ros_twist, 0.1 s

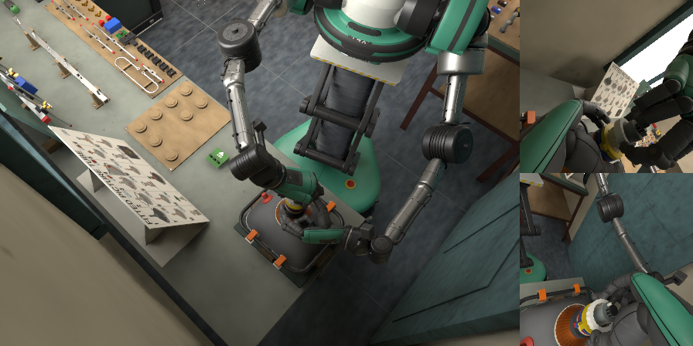R 555 10 278, -1 1 -100, -44 90 1, 45, tips 15 16 124, 24 76 125, 6 76 125, -10 41 61, -22 40 55. L 559 17 238, -61 -79 -9, -79 59 19, 61, tips 15 -9 124, 23 -85 126, 7 -84 125, -10 -40 66, -22 -39 60. Base. Camera 932 95 1152, -40 -19 -90, -42 91 0

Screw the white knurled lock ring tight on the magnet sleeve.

right_twist: {linear: {x: 0.003, y: 0.003, z: 0.001}, angular: {x: 0.00, y: 0.00, z: 0.00}}
right_gripper: {position: 0.030}
right_thumb: {thumb_x: 0.000, thumb_y: 0.000, thumb_z: 0.000}
right_index: {index_x: 0.000, index_y: 0.000, index_z: 0.000}
right_middle: {middle_x: 0.000, middle_y: 0.000, middle_z: 0.000}
right_ring: {ring_x: 0.000, ring_y: 0.000, ring_z: 0.000}
right_little: {little_x: 0.000, little_y: 0.000, little_z: 0.000}
left_twist: {linear: {x: 0.000, y: 0.000, z: 0.000}, angular: {x: 0.00, y: 0.00, z: 0.00}}
left_gripper: {position: 0.061}
left_thumb: {thumb_x: 0.000, thumb_y: 0.000, thumb_z: 0.000}
left_index: {index_x: 0.000, index_y: 0.000, index_z: 0.000}
left_middle: {middle_x: 0.000, middle_y: 0.000, middle_z: 0.000}
left_ring: {ring_x: 0.000, ring_y: 0.000, ring_z: 0.000}
left_little: {little_x: 0.000, little_y: 0.000, little_z: 0.000}
cmd_vel: {linear: {x: 0.000, y: 0.000}, angular: {z: 0.00}}
